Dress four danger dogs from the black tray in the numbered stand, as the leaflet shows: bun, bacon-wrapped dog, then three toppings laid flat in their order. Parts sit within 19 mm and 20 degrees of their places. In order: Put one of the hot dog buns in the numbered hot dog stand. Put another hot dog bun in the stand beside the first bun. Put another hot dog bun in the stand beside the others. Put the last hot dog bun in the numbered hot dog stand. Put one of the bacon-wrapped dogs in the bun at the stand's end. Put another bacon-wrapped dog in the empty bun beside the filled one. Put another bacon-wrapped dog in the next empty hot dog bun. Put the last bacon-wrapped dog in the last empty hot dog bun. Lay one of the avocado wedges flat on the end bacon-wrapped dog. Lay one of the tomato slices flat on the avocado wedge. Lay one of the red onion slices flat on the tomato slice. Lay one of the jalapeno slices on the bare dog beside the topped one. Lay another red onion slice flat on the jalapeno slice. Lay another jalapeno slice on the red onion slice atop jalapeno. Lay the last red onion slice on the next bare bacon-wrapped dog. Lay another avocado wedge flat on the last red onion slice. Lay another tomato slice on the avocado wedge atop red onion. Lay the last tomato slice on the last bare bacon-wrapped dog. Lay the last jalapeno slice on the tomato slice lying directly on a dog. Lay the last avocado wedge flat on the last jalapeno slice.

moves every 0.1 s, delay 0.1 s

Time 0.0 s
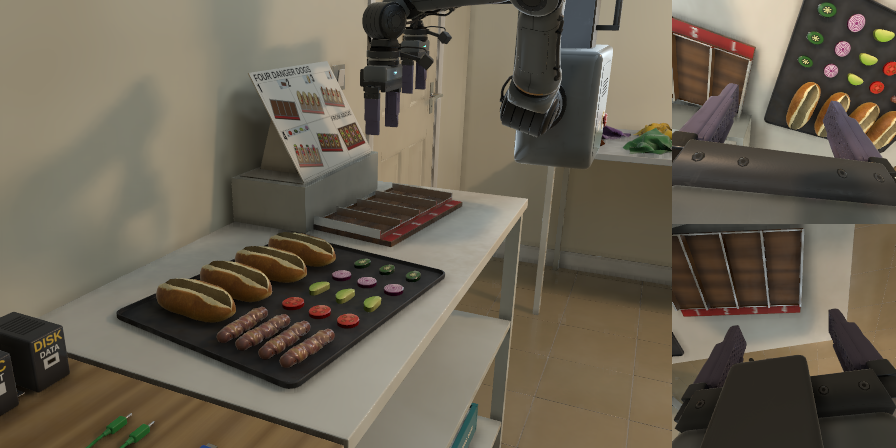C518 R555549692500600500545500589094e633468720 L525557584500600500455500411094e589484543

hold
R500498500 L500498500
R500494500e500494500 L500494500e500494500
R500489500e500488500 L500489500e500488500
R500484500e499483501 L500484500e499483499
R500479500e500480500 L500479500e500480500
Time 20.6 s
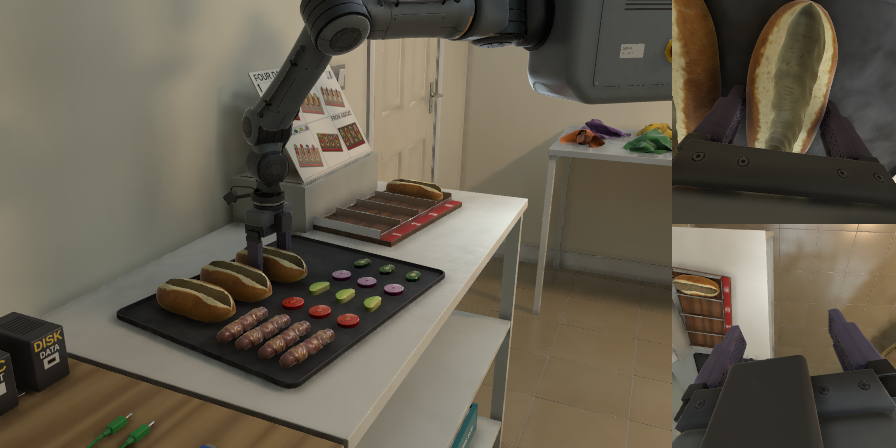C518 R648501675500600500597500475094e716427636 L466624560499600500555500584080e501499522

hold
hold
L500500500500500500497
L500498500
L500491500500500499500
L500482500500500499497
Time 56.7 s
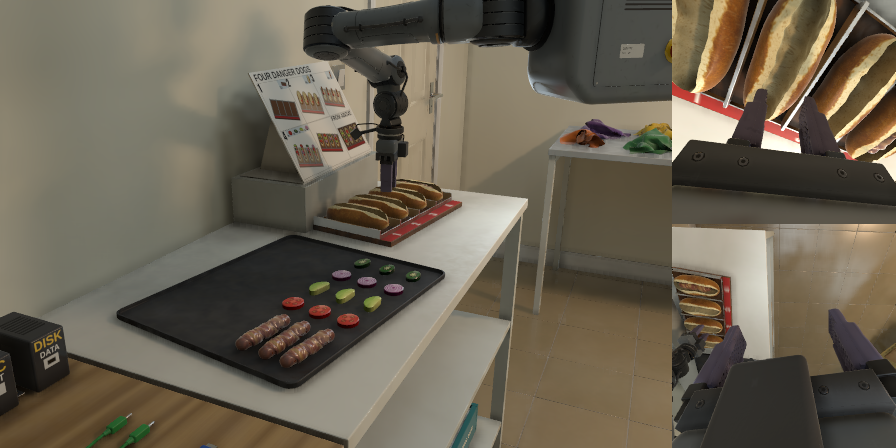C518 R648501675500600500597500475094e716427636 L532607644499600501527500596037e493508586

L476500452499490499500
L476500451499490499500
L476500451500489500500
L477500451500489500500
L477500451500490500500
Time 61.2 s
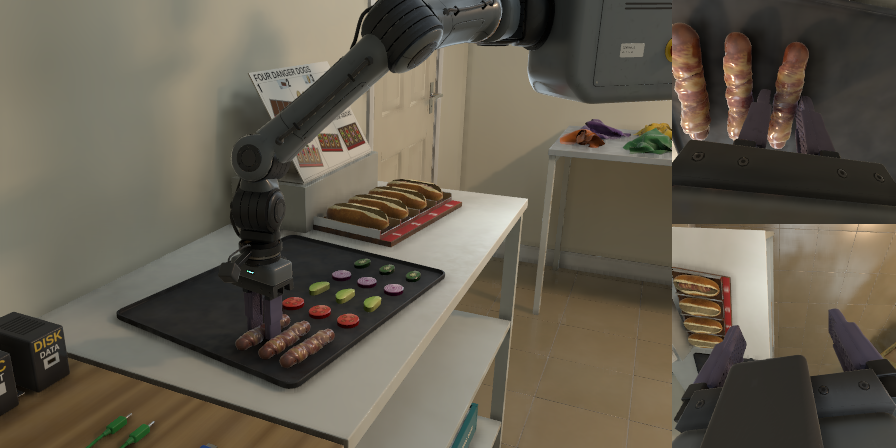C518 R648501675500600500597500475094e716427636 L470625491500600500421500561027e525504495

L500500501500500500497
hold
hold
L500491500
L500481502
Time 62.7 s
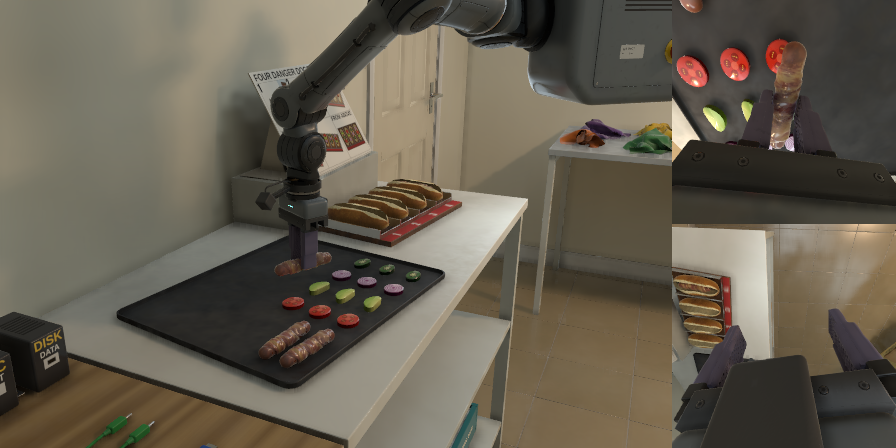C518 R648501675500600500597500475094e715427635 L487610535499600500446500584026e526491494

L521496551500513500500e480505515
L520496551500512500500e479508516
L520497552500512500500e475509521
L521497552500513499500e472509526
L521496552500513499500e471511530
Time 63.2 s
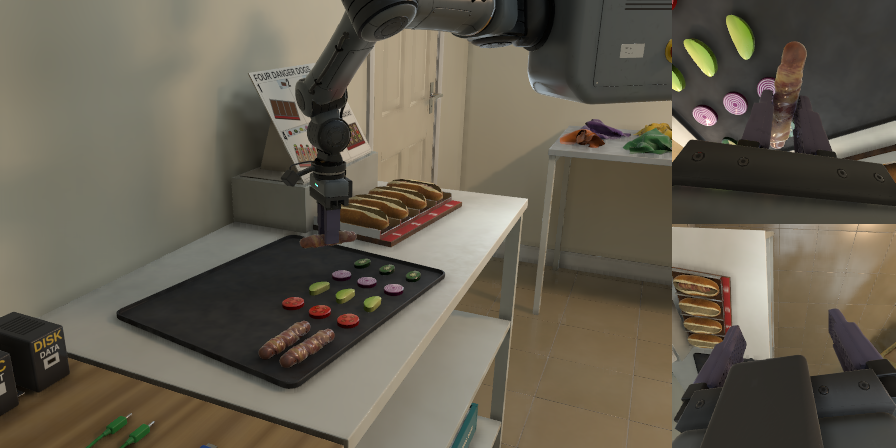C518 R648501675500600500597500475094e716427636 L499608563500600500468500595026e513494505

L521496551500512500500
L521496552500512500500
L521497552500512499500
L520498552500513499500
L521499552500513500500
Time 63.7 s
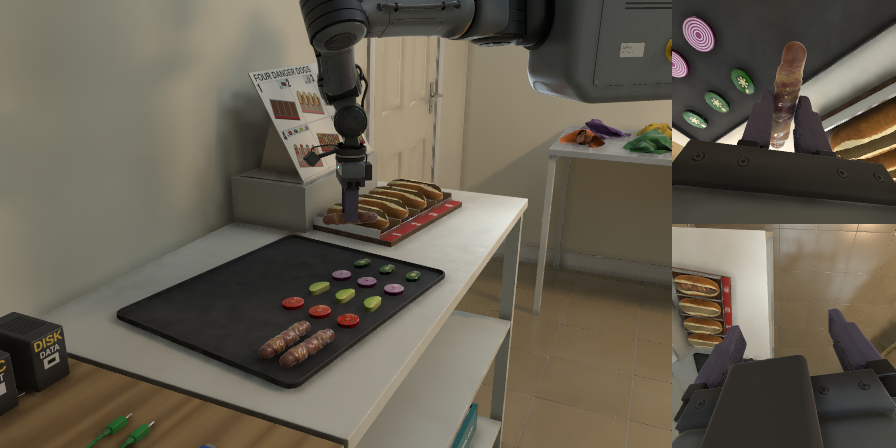C518 R648501675500600500597500475094e716426636 L509606589500600500489500599026e500499523

L521500552501512500500
L521500552501512500500
L520500551500512500500
L521499552500513500500
L521499552500513500500
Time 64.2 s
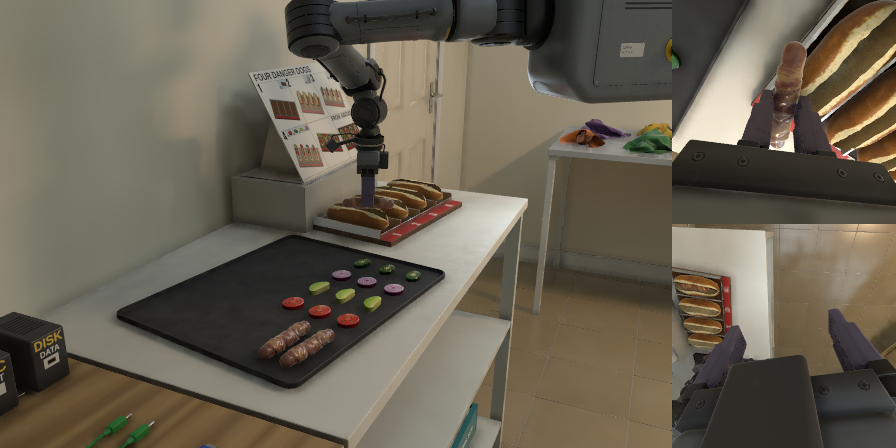C518 R648501675500600500597500475094e716426636 L521606617500600500513500599026e490504556

L521500552500512500500e504502560
L520500551500512500500
L520499552500513500500
L521500552500513500500
L521500551501512500500
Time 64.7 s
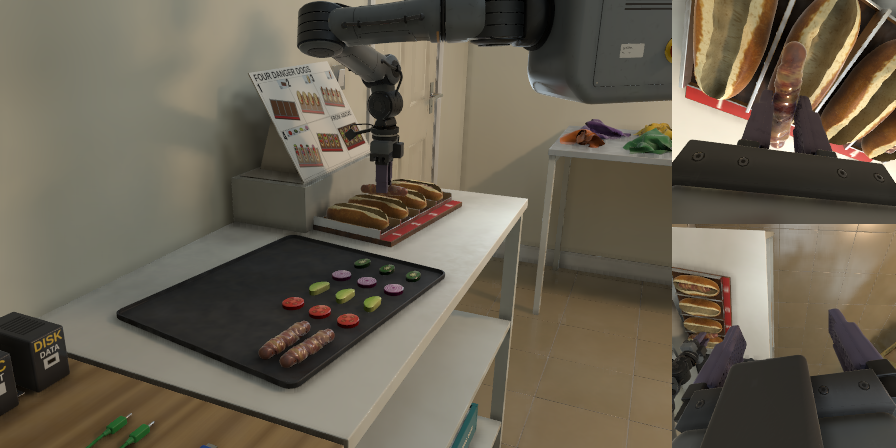C518 R648501675500600500597500475094e716427636 L534606649500600500539500592026e496507594

L520500549501512500500
L518501545500512500500e523499542
L514505535500511500500
L509507523501509500500
L504506510501505500500
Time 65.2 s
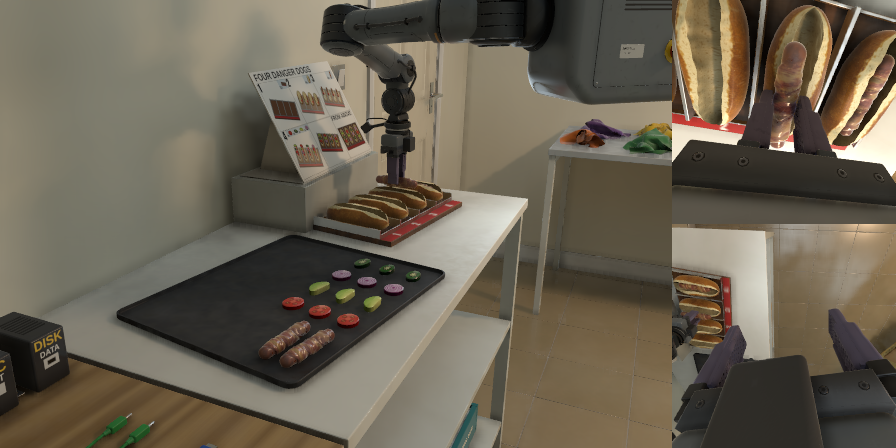C518 R648501676500600500597500475094e715427636 L542608670500600500557500582026e507508614

hold
hold
L500499500500500500500
L500500500
L500505500501500502500
L499511500502500504500
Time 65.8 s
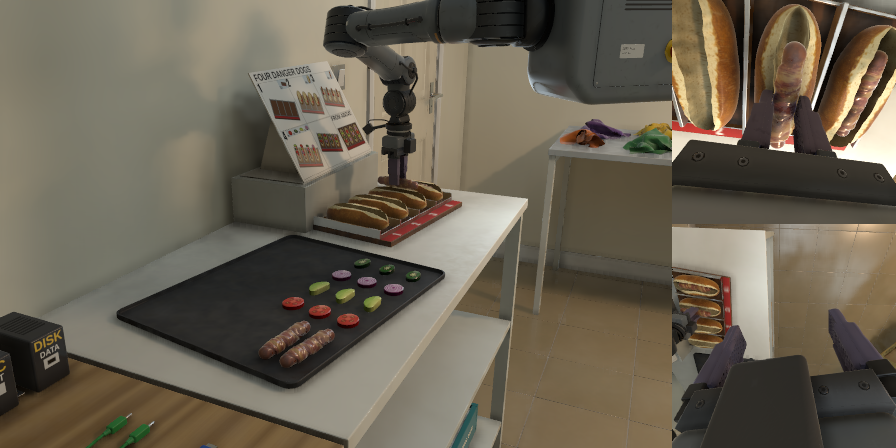C518 R648501675500600500597500475094e716427636 L543608671500600501559499581026e507508614

L500512500503500505500
L500509500503500505511
L500505499
hold
hold
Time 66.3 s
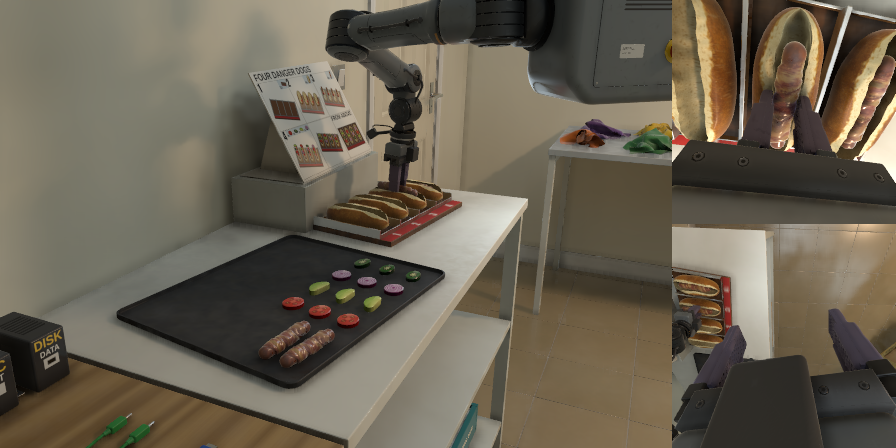C518 R648501675500600500597500475094e716427636 L543613671493600505559500581026e509510615

L500501500
hold
hold
hold
L498490494498499497500
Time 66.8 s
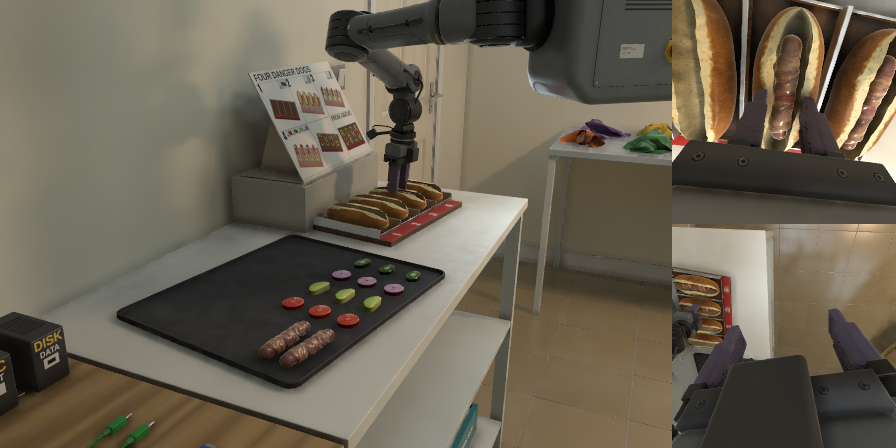C518 R648501675500600500597500475094e716427636 L543613671493600505559500581037e508510615

L495480485495498493500
L486483470496494495500
L480492457499490498500
L478498450500488499500
L477499450500488500500e478496450
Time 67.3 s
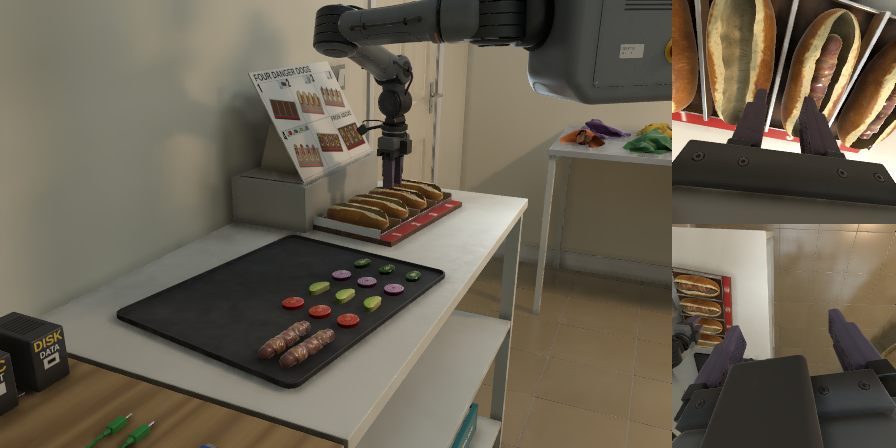C518 R648501675500600500597500475094e716427636 L536607655500600500549500587037e497507598

L477500450500488500500e482495449
L478500449499487500500e486496449
L478500449499487500500e489497445
L478500450500488500500e493496443
L479500449500488500500
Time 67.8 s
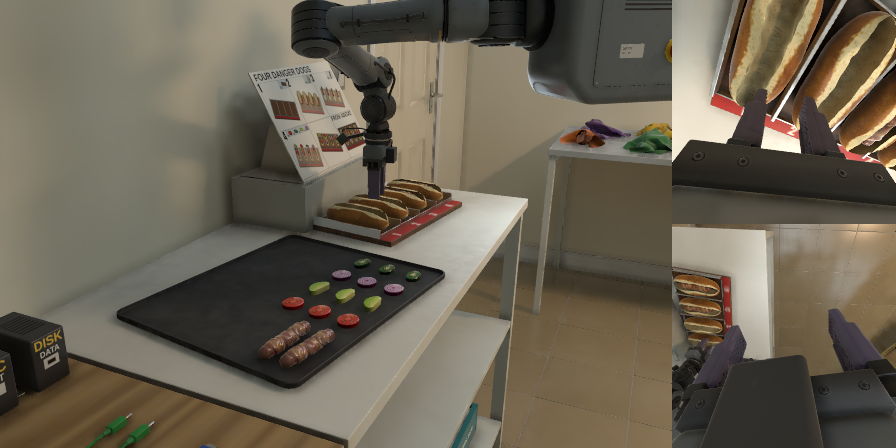C518 R648501675500600500597500475094e716427636 L523607628499600500527500596037e490505568

L480500449500488500500
L479500449500488500500
L480500449499488500500
L480500448499488500500
L481500448500488500500
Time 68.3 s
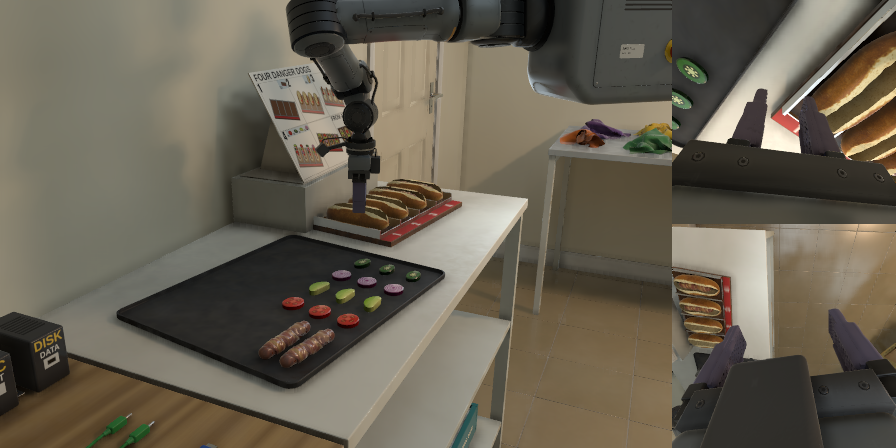C518 R648501675500600500597500475094e716427636 L512607600499600500504500600037e495501535

L481500448500487500500e526491444
L481500448500487500500
L482500449500488500500
L483500447500488500500
L483500447500488500500e534490462
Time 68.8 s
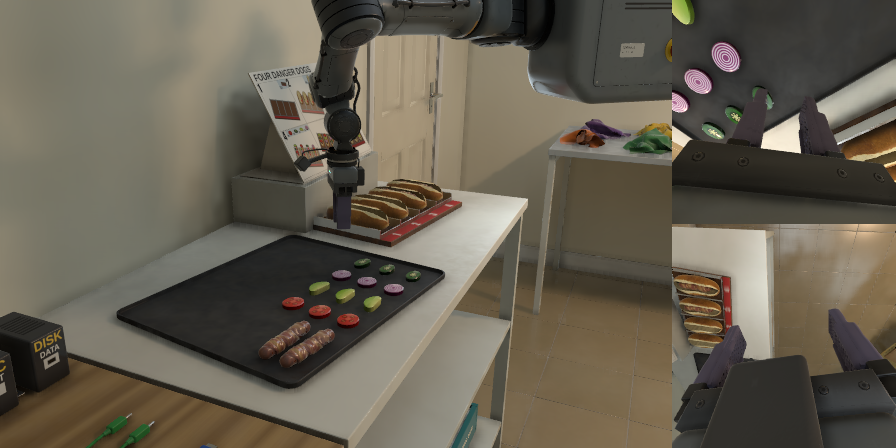C518 R648501675500600500597500475094e716427636 L502606571500600500480500598037e511495508

L483500447500488500500e533493468
L483500448500488500500e532491472
L484500448500487500500e529491478
L485500447500487500500e526492482
L484500447500488500500e523493485
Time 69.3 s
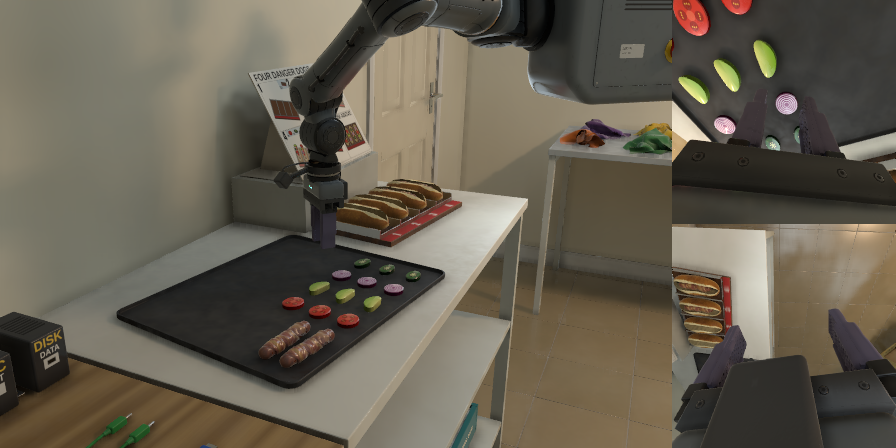C518 R648501675500600500597500475094e716427636 L493607542500600500457500591037e527490493

L485500447500488500500e517488491
L486500447500488500500e505478501
L486499446499488500500e498471507
L485499447499488501500e496480507
L486500447500487501500
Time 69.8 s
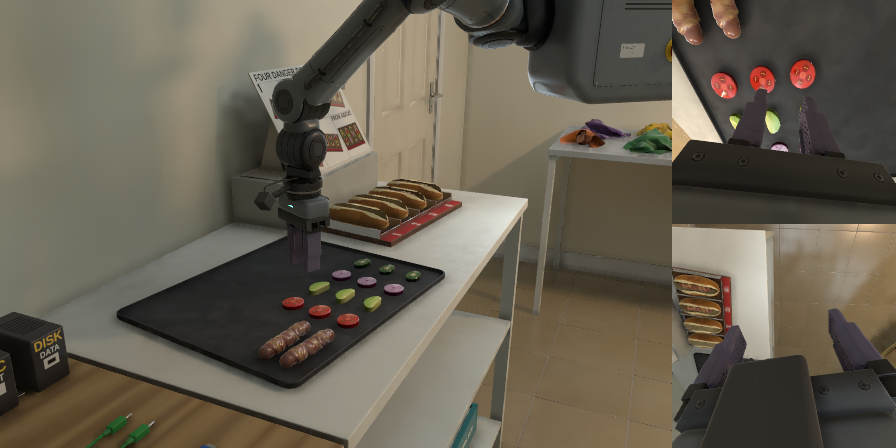C518 R648501675500600500597500475094e716427636 L484606512500600500438501578037e530480493

L488500447500487500500
L489501448500488500500
L489503453500488500500
L492507466500489500500
L495510479499491500500
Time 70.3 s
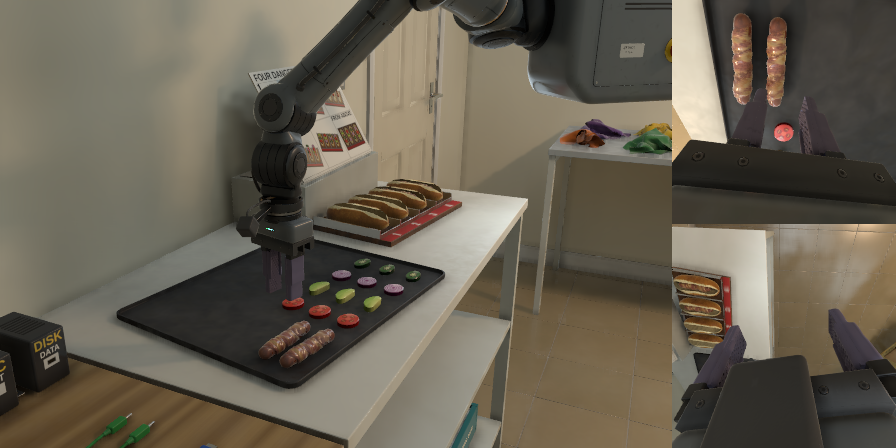C518 R648501675500600500597500475094e716427636 L478607485500600500421500562037e531484492

L498507490499495500500
hold
hold
L500500500
L500502501
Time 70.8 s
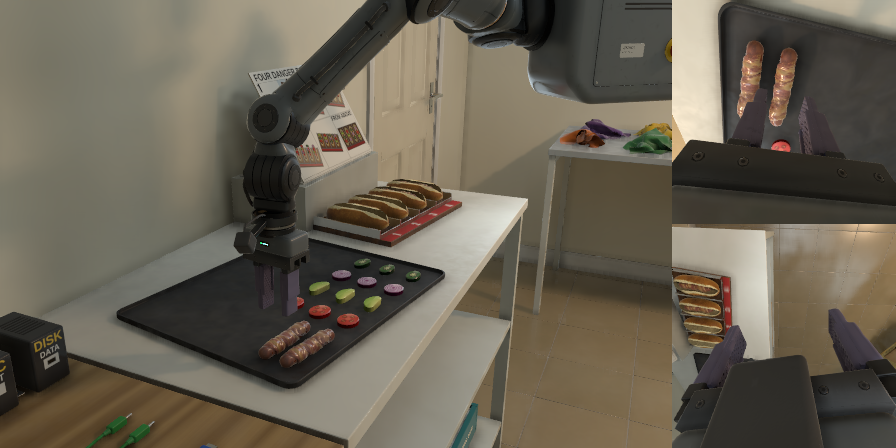C518 R648501675500600500597500475094e716427636 L477610481500600500418500557037e530486492

L502510503
L504519506501500501500
L506525508
L506528506500500500497
L503525504500500500496e498519499
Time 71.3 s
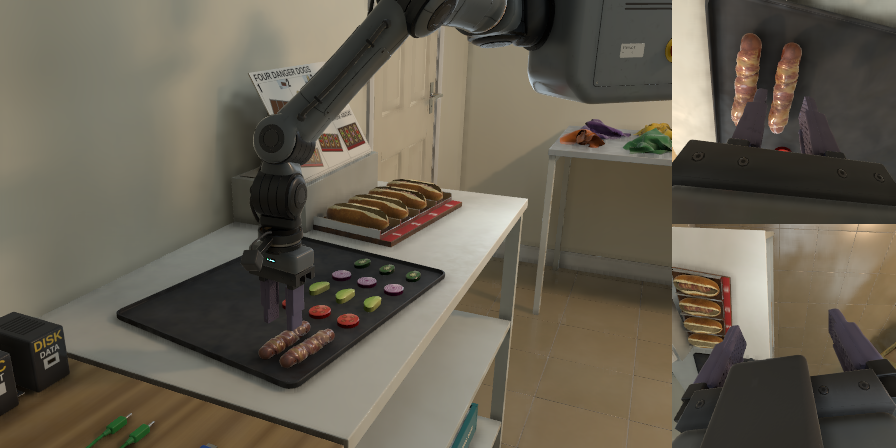C518 R648501675500600500597500475094e716427636 L479620484500600500418500557037e529493492

L501518502e499516500
L500510500e499509500
L500503500500500500497
hold
L500499500500500500497
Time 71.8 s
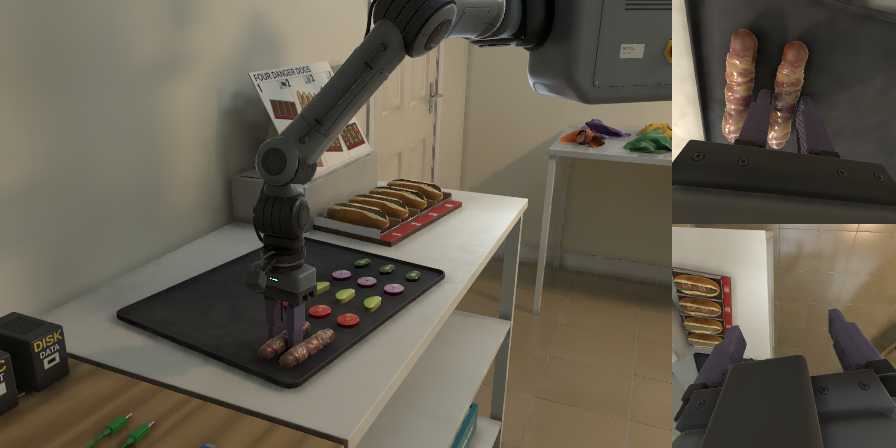C518 R648501675500600500597500475094e716427636 L480625484500600500418499557030e529498492

hold
L500500500500500500497
L500500500
hold
hold
L500492500
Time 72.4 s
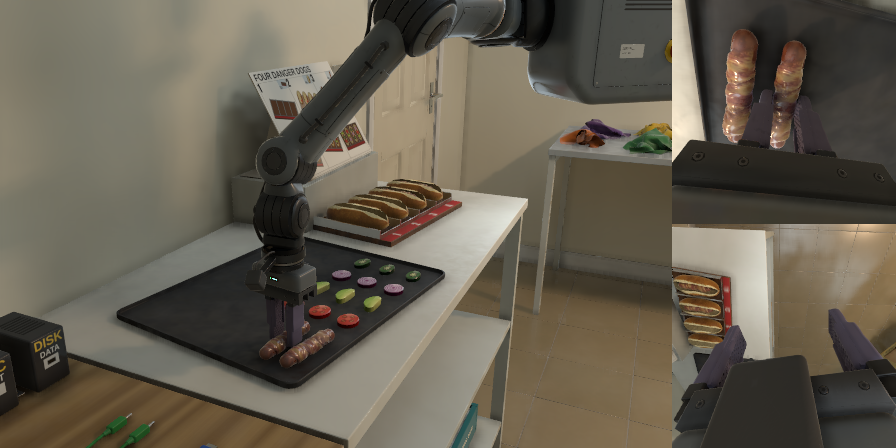C518 R648501675500600500597500475094e716427636 L480625484500600500418499557026e529498492

L500483502
L503474509499502499500
L506470519499505499500
L509477533500509500500
L513488545501512500500
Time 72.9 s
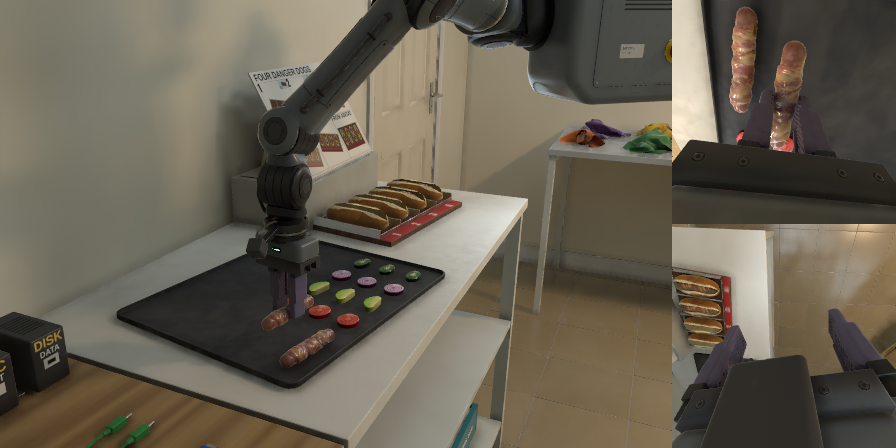C518 R648501675500600500597500475094e716427636 L482613493500600499422500563026e531486492

L515494552500513500500e492482509
L515496552500513500500e487485512
L515497552501514500500e489490510
L515497551501514500500e490496508
L515497551500514499500e487500509
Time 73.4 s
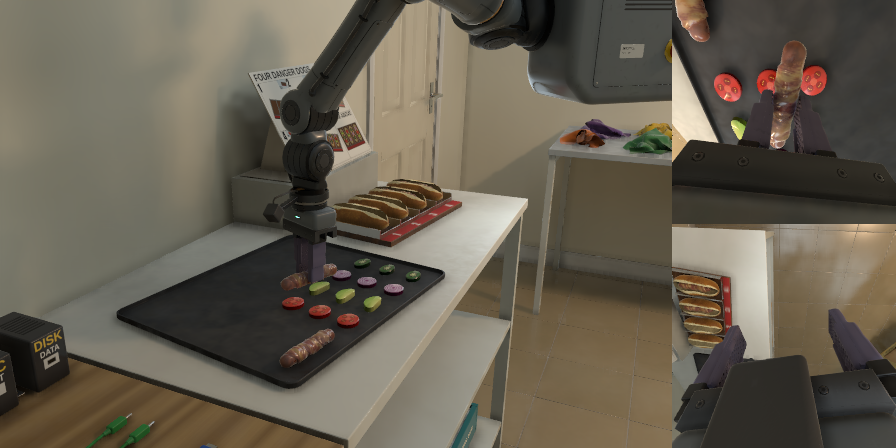C518 R648501675500600500597500475094e716427636 L490610521499600500441500581026e526479496

L515497552500514499500e484503511
L515497552500514500500e483504512
L515496551500514500500e481506515
L514496551500513500500e479508517
L514497551500513500500e476511521
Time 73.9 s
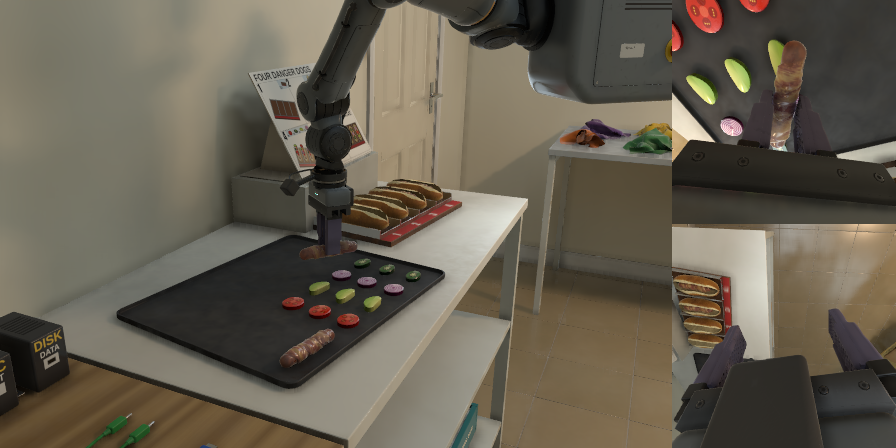C518 R648501675500600500597500475094e716427636 L498609547500600500462500592026e519481502

L515497552501514499500e475513524
L515497552501514499500e475516526
L515496551500514500500
L515496552500514500500
L515498552500514500500
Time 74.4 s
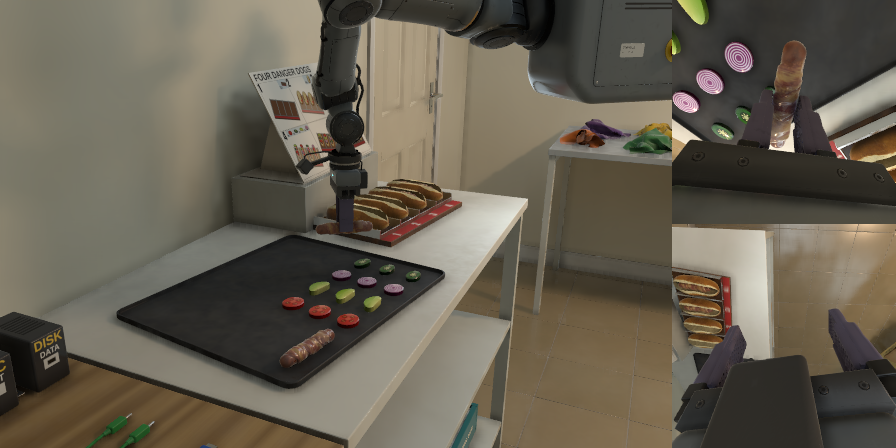C518 R648501675500600500597500475094e716427636 L507606578500600500490500599026e502491520

L514498551500513500500
L515499551500513500500
L515500551500514500500
L515500552500514500500
L515499552500514500500
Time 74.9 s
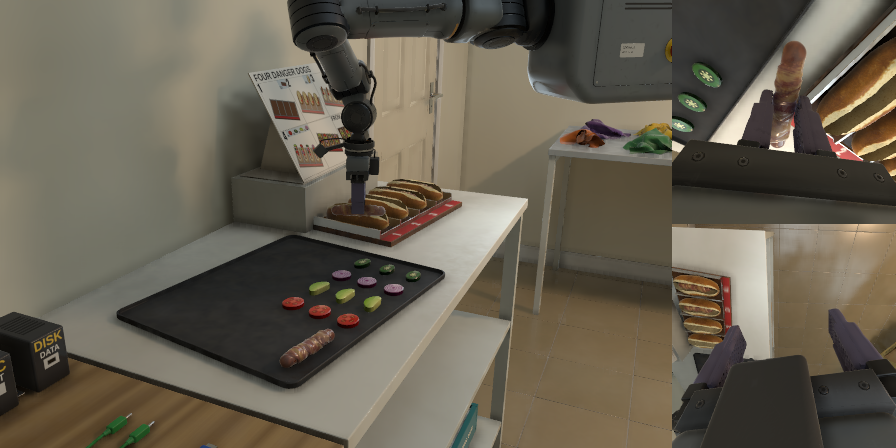C518 R648501675500600500597500475094e716427636 L515606606500600500516500599026e492502546

L515500552500514500500
L515500551500513500500e498513555
L515500551500513500500e501509554
L514499552500514501500e505508554
L514501548500514500500
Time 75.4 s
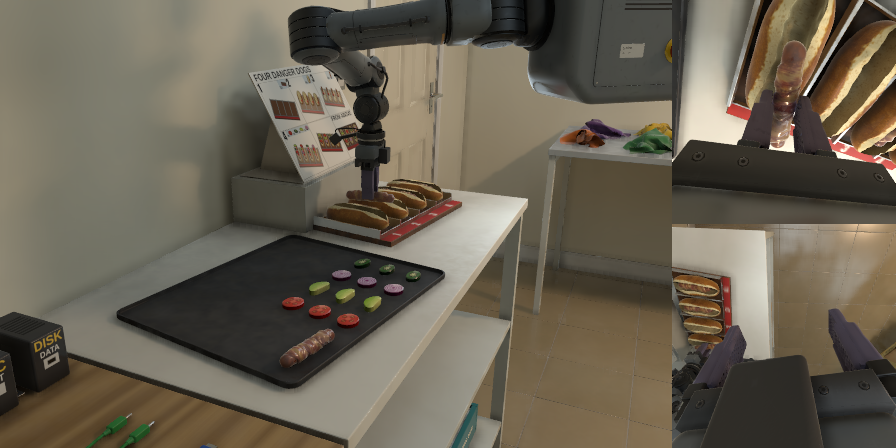C518 R648501675500600500597500475094e715427636 L523606635500600500541501591026e491509576

L513502544501514500500
L509505533501512500500
L507506522500510500500
L503505511
hold
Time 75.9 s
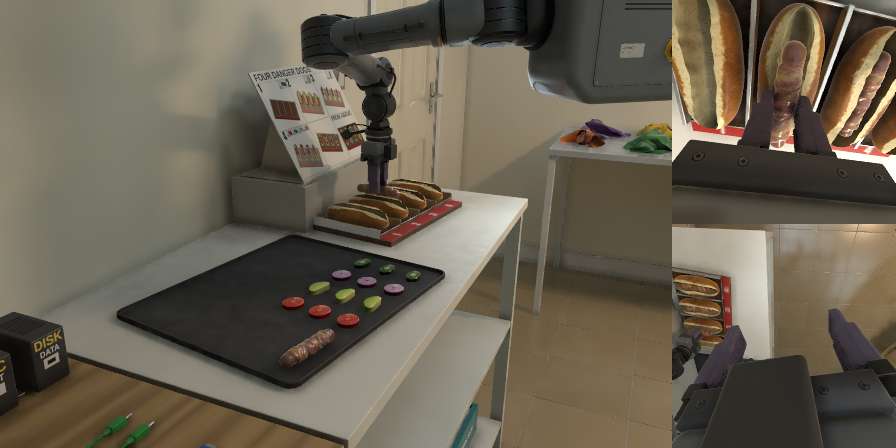C518 R648501676500600500597500475094e716427636 L528608651500600500558500581026e496513591

hold
hold
L500505500502500502500
L500510500503501504500
L501511499504501504500
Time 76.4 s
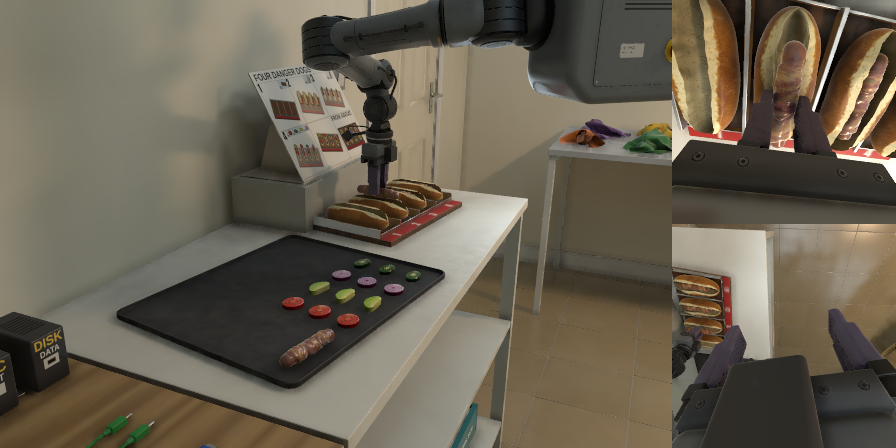C518 R648501675500600500597500475094e716427636 L528611651497600502559500581026e496514591

L501509500504500504511
L499506499
L500502500
hold
hold
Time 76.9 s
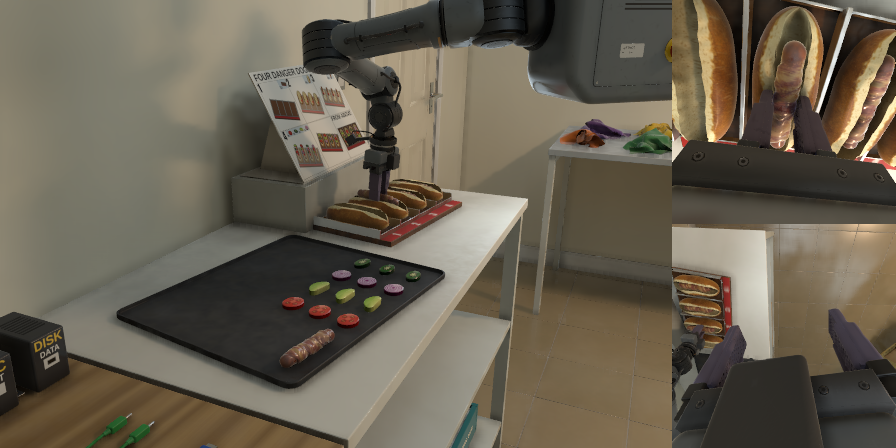C518 R648501675500600500597500475094e716427636 L528613650493600505559500581027e496515591

hold
hold
hold
L501488499497500497500
L502477499494500494500
L500481500496500495500
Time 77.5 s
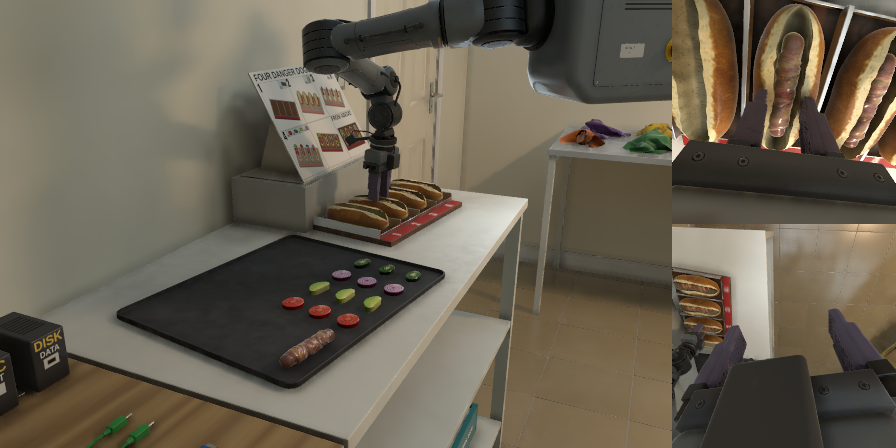C518 R649501675500600500597500475094e716427636 L528612650495600504559500581037e496514591

hold
L501500499
hold
hold
hold
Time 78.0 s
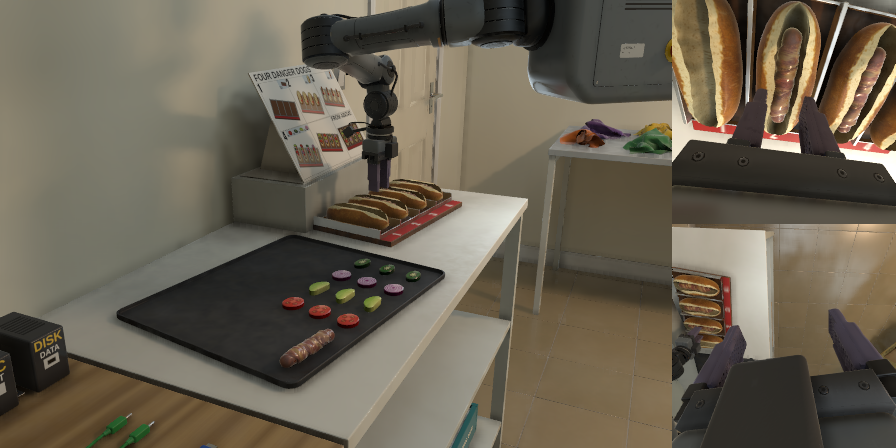C518 R648501675500600500597500475094e716427636 L529607650500600500559500581037e495512591

B499496500
B496485500
B492470501
B488457501
B486450500
B486450500
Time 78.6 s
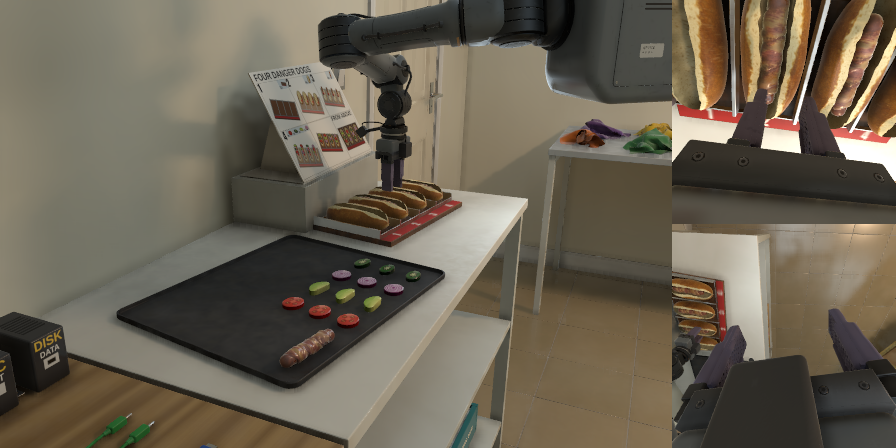C518 R660501676500600500597500475094e727427636 L540607650500600500559500581037e507512590

B488456501
B491468501
B495483500
hold
hold
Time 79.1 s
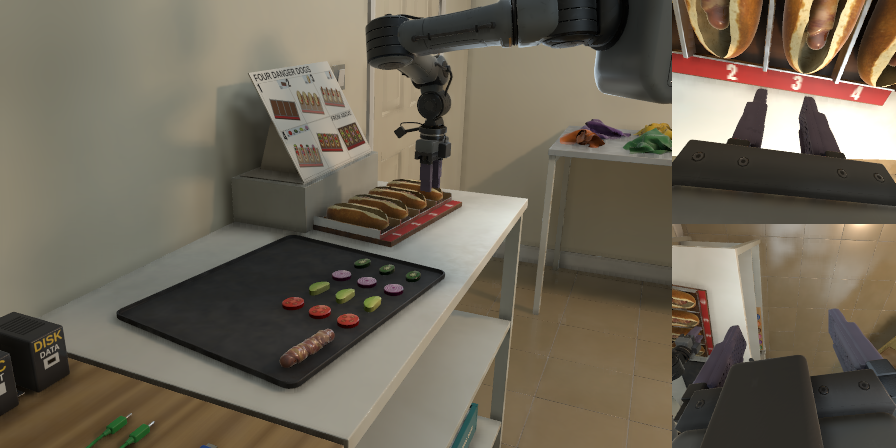C518 R682501676500600500597500476094e749427636 L562607650500600500559500581037e529512591

hold
hold
hold
L499500498
L494500487500496500500
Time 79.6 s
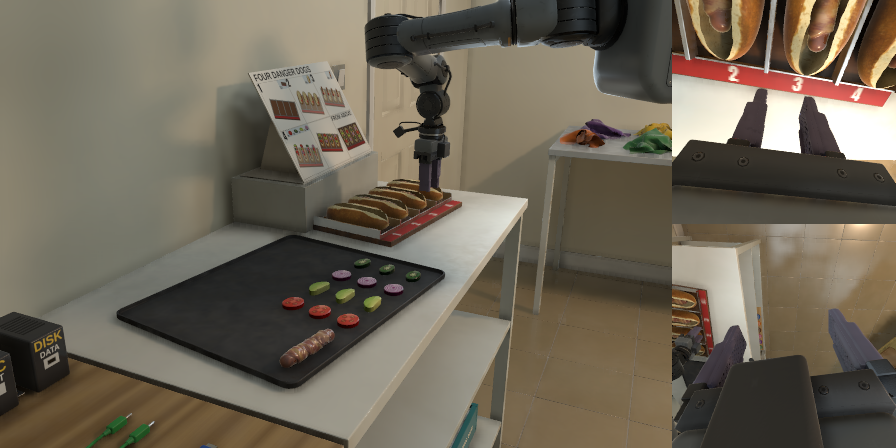C518 R681501676500600500597500476094e748427636 L561607650499600500559500581037e528512590

L489500473500492499500
L484500460500490499500
L481500453500489500500
L479500450500488500500
L478500450500488500500
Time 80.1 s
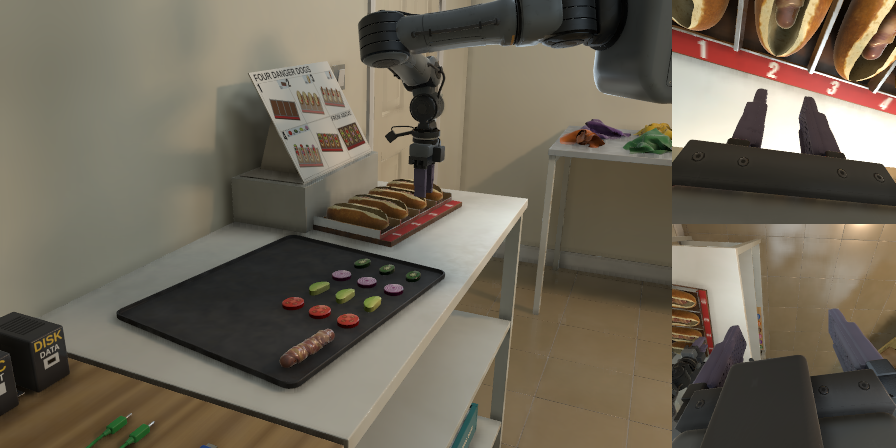C518 R681501676500600500597500476094e749427636 L554607631500600500544500590037e524509568

L479500450500488500500
L479500450500488500500
L479500450499488500500
L479500449499488500500
L479499450500488500500
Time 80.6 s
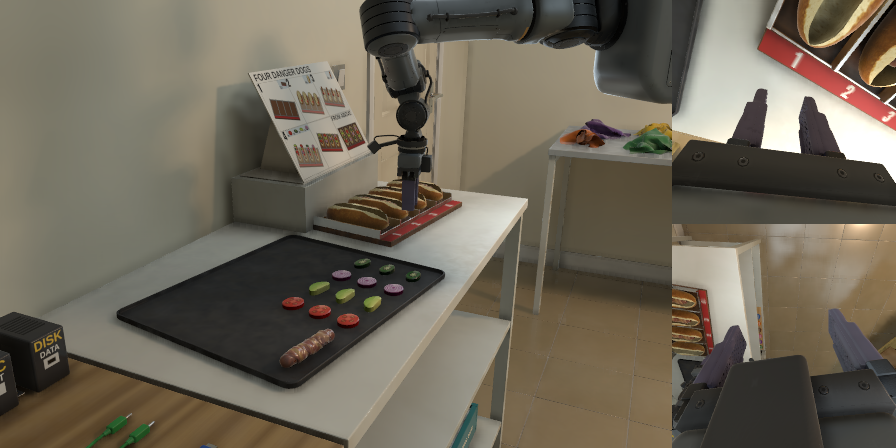C518 R681501676500600500597500476094e749427636 L542607604500600500522500597037e526500539

L479499450500488500500e518482452
L478500450500488500500
L479501450500488499500
L479500449500488500500
L479500449500488500500
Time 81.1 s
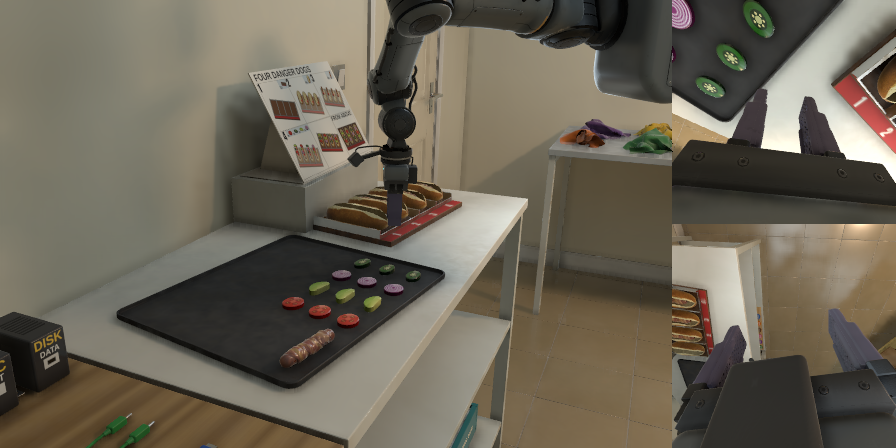C518 R681501676500600500597500476094e749427636 L531607579500600500502500600037e535492521

L479500450500488500500e523487472
L478499450500488500500e523490474
L479499450500488500500e520491480
L479500450500488500500e518491483
L478500450500488500500e515494487
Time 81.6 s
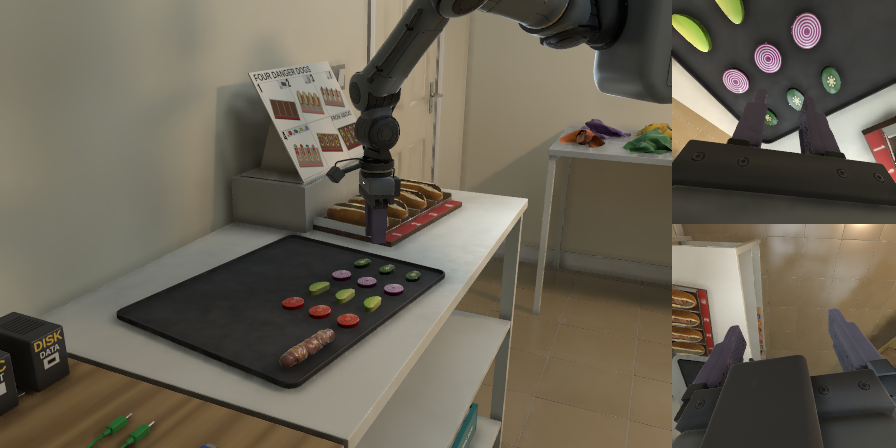C518 R681501676500600500597500476094e749427636 L518606548500600500477500597037e549483504

L479500450500488500500e513495489
L479500450500488501500e511497491
L479500450500488501500e509500492
L478499449500488500500e506503494
L479499450500488500500e502505497
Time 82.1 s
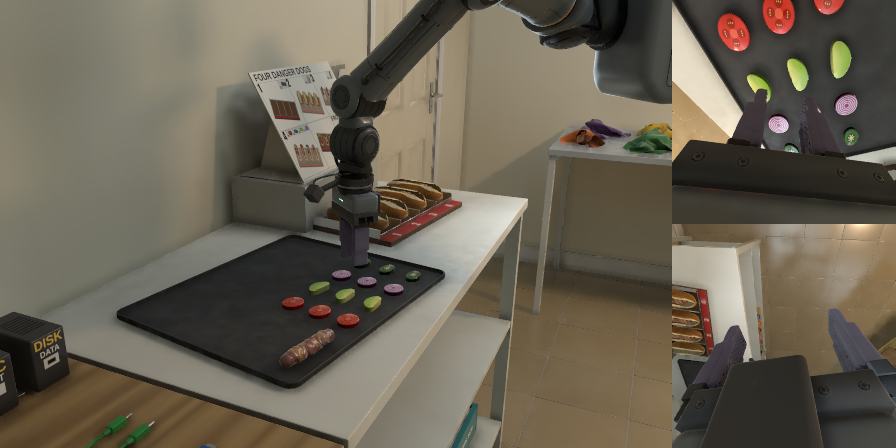C518 R681501676500600500597500476094e748427636 L506606520500600500455500589037e554483499

L479500450499488500500e500508498
L479500450499488500500e498508500
L478500451500488500500
L478500451500488500500
L480501452500488501500
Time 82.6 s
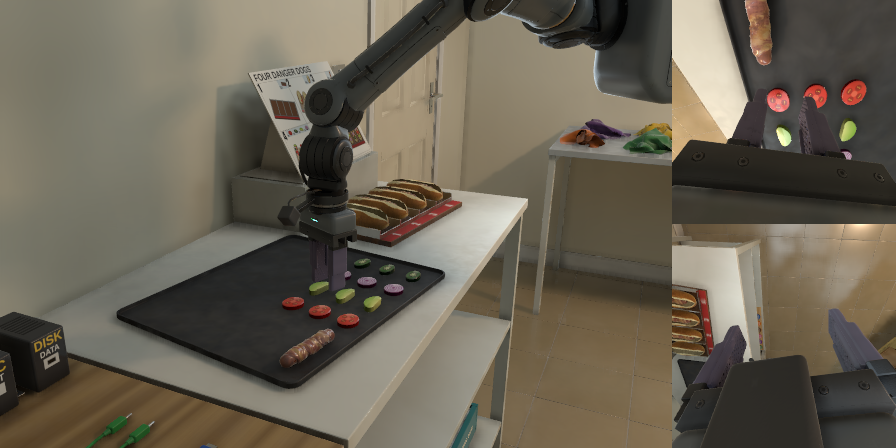C518 R681501676500600500597500476094e748427636 L494606493501600500436500576037e552488501

L482503456499488501500
L487507468499489500500
L491510481500491500500
L496507491
L498503497
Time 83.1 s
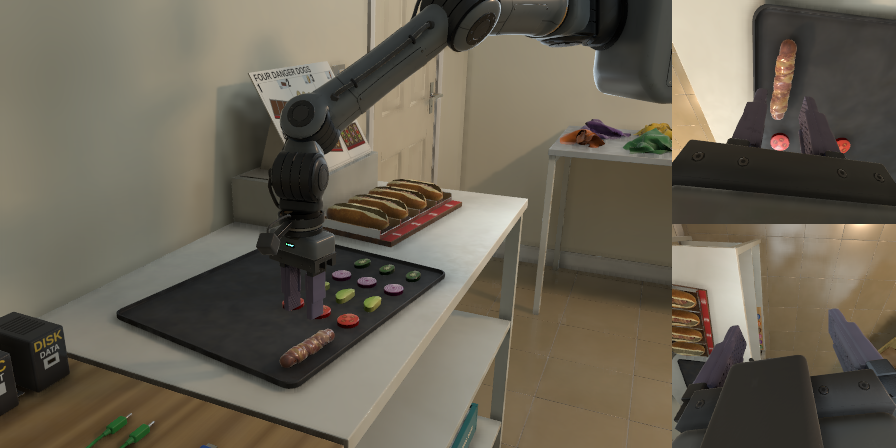C518 R681501676500600500597500476094e748427636 L487609475500600501422500563037e547499504

L499500499499500500500
L500500500
L501502500
L503510503
L505519506499499501500
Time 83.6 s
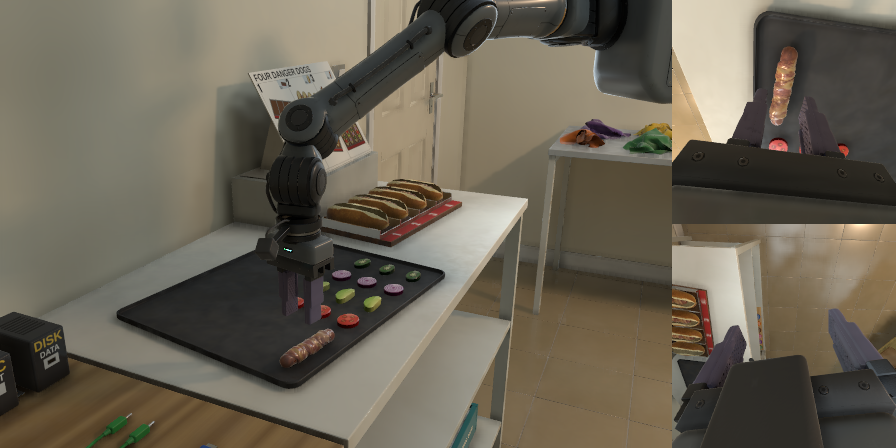C518 R681501676500600500597500476094e748427636 L487610475500600500422500562037e546499505

L505525507
L504527505500499500497e501525501
L501524503500500500496e503532502
L502519502e504531502
L502510500e503519501
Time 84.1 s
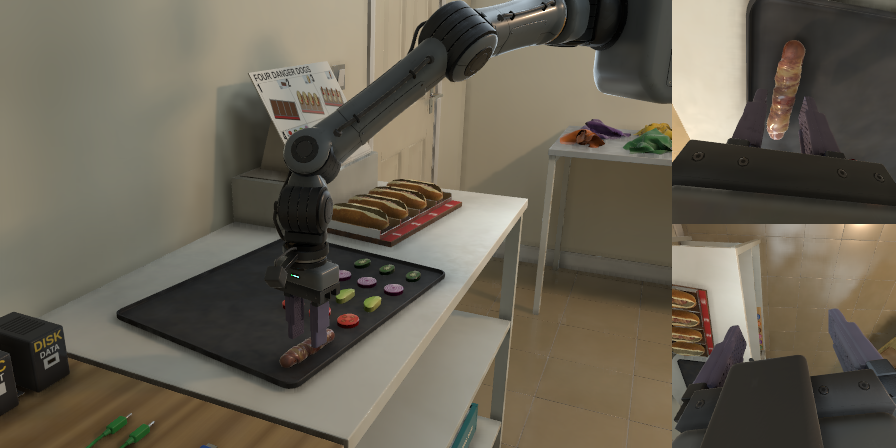C518 R681501676500600500597500476094e748427636 L489623478500600500421500562037e548513505

L501503500500500500497
L499500500
L500500500500500500497
L500500500
L500500500500500500497
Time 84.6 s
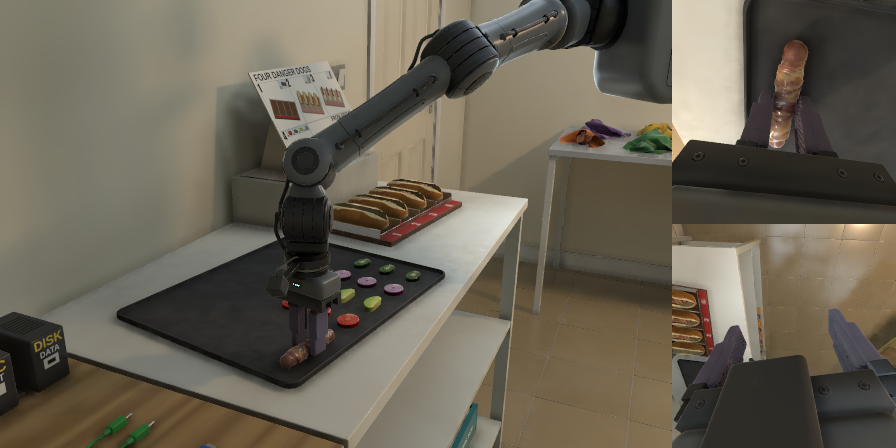C518 R681501676500600500597500476094e748427636 L489625478500600500421500562027e548515505

hold
hold
hold
L500491500
L500482502500499500500e505490492
L502474510500497499500e509484487
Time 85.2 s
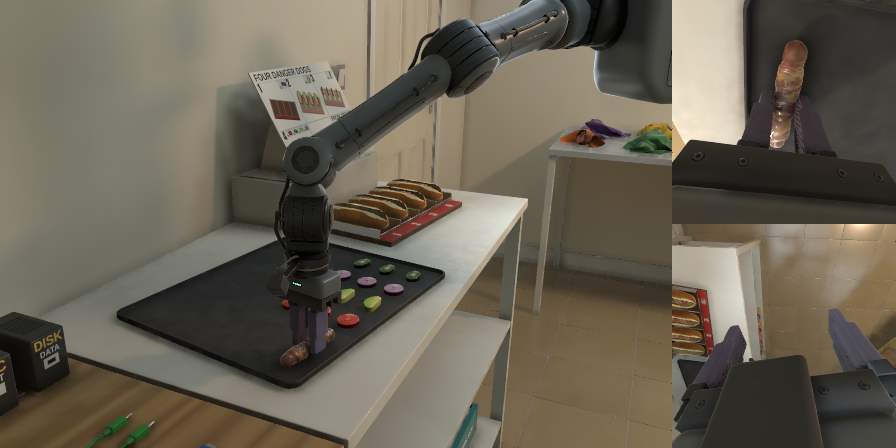C518 R681501676500600500597500476094e748426636 L489622478500600500421500562026e549512503

L504471523501494499500
L505477537500490500500
L507487548500486500500
L509495555500484500500
L509496555501484500500
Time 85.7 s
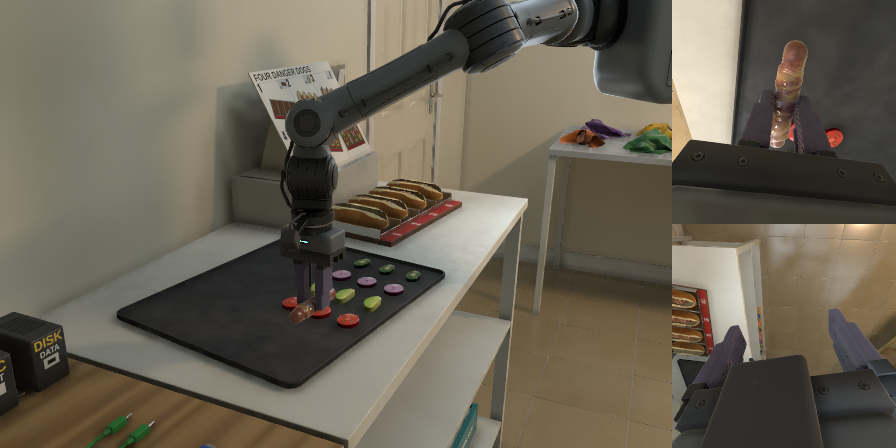C518 R681501676500600500597500476094e748427636 L492611496500600499411500546026e557505496

L508497555501484500500
L509497555500484499500
L509497555500484499500
L508497554501484500500
L508497554501484500500
